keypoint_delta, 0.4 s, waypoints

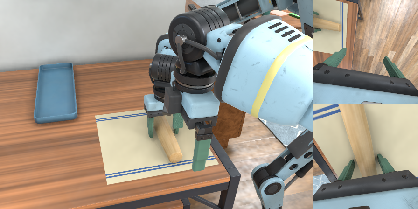R 37 557 705, 0 100 -1, -97 0 -26, 67. L 68 362 428, 0 100 0, 24 0 -97, 110. Base. Camera 572, 2 55 84, 100 -3 0

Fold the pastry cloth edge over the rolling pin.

R501466501500501500500501500 L500500500 B500500500
